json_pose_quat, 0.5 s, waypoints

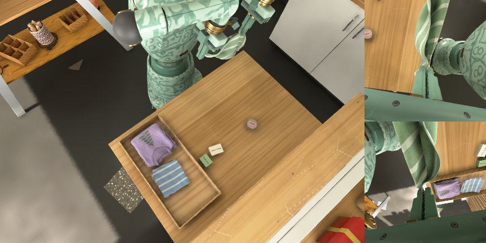R 405 -98 340, -5 -31 -95, 100 0 -5, 2. L 409 112 339, -4 -35 -94, -100 0 5, 2. Base. Camera 784 -450 1011, -28 20 -94, 58 81 -1
{"right": {"position": [0.405, -0.098, 0.340], "rotation": [0.094, 0.696, 0.700, -0.130], "gripper": 0.002}, "left": {"position": [0.409, 0.112, 0.339], "rotation": [0.140, 0.700, -0.692, 0.108], "gripper": 0.002}, "base": [0.000, 0.000, 0.000]}

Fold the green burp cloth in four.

{"right": {"position": [0.404, -0.098, 0.340], "gripper": 0.000}, "left": {"gripper": 0.000}, "base": [-0.054, 0.013, 0.036]}
